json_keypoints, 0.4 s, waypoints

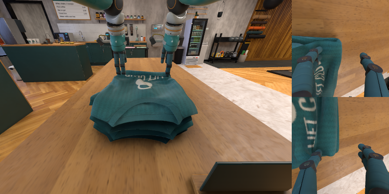R 700 -95 122, 38 1 -92, 92 -1 38, 96, tips 0 -58 151, 12 54 152, -12 56 152. L 707 109 120, 37 1 -93, 93 -1 37, 100, tips 0 61 150, 12 -55 152, -12 -58 152. Base. Head 0 30. Camera 198 0 243, 87 0 -50, 0 -100 0
{"right": {"points": [653.9, -96.4, 232.9, 646.2, -94.3, 99.7, 753.7, -95.8, 144.4], "thumb": [0.0, -58.4, 151.4], "index": [11.5, 54.2, 152.3], "middle": [-11.5, 56.0, 152.0]}, "left": {"points": [662.7, 107.5, 231.6, 763.3, 108.8, 142.8, 651.6, 109.5, 97.8], "thumb": [0.0, 61.3, 150.5], "index": [11.5, -54.7, 152.1], "middle": [-11.5, -57.9, 151.6]}, "base": [0.0, 0.0, 0.000], "head": [0.000, 0.524]}

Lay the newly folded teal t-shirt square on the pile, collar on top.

{"right": {"points": [653.5, -96.2, 269.8, 628.2, -93.9, 131.6, 764.7, -95.8, 183.8], "thumb": [0.0, -87.4, 138.2], "index": [11.5, 74.1, 146.3], "middle": [-11.5, 73.6, 146.0]}, "left": {"points": [662.9, 108.9, 269.0, 772.5, 110.1, 181.2, 635.2, 111.1, 131.3], "thumb": [0.0, 75.1, 145.6], "index": [11.5, -73.9, 146.6], "middle": [-11.5, -73.9, 146.7]}, "base": [-0.1, 0.1, 0.000]}
